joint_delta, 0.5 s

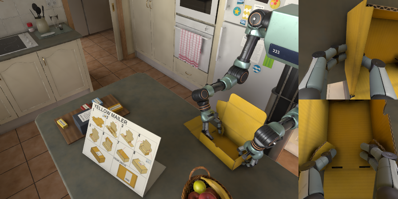R joints 15 -3 79 35 -93 4, 503 -70 37, 1 62 -79, 100 -1 0, 55, tips 0 -37 145, 12 36 146, -12 36 147. L joints 17 -9 82 3 -98 92, 509 123 23, 0 -21 -98, -2 -98 21, 4, tips 0 12 143, 12 -9 143, -12 -9 143. Torso joints 878. Base. Camera 1219 407 942, -41 -66 -63, -83 56 -4

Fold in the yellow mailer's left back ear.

R488499515498498502501t500499501i500501501m500501500 L500500492502506500496t500483492i500511496m500512496 B500500500
